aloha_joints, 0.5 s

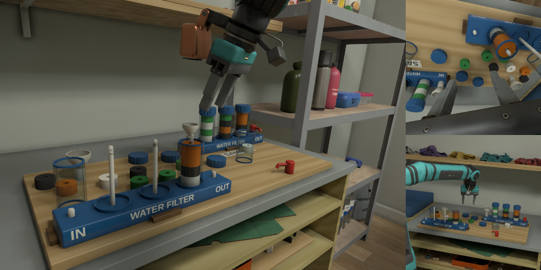R joints 31 -14 111 18 70 -53, 527 -210 197, 35 12 -93, -30 95 1, 59. Camera 144 185 267, 70 -67 -25, -68 -73 5
[0.548, -0.238, 1.933, 0.308, 1.214, -0.926, 0.53]

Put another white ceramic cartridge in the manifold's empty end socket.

[0.719, -0.002, 1.742, 0.387, 1.371, -1.523, 0.53]
